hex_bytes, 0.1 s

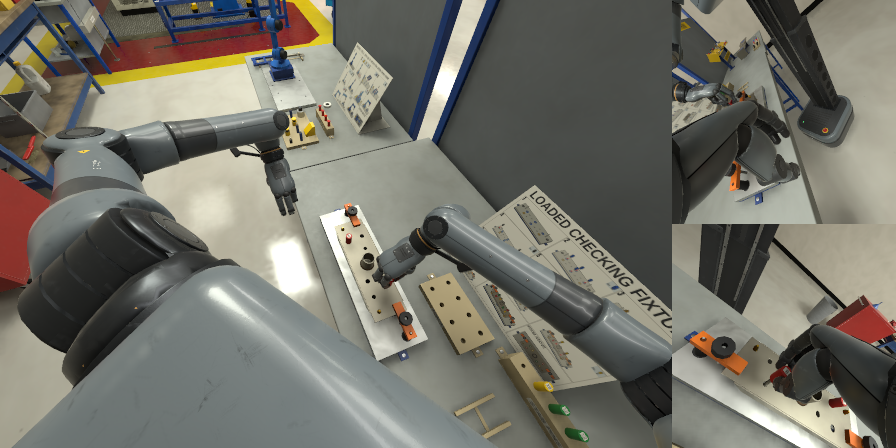R 144 608 226, 0 100 -1, -94 0 -35, 10, tips 17 34 123, 25 61 124, 6 60 124, -13 42 57. L -163 585 460, 0 100 1, -44 -1 90, 42, tips 17 -17 124, 26 -76 125, 6 -76 124, -13 -40 66. Base. Camera 729, 0 83 55, 100 0 0

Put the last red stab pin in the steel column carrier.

7FF7FC816800800800FFF8008008008008008008008008008008008008008008008008008008EF800800800800800800800800800800800800800800800
